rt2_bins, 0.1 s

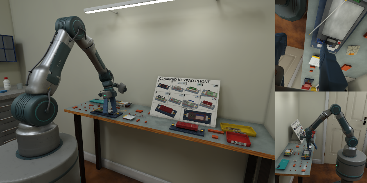R 521 -51 39, -1 -26 -97, 100 -1 -1, 85. Base. Camera -332 -635 405, 88 42 -22, 43 -90 1

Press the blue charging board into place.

0 128 128 125 128 128 128 13 128 128 128
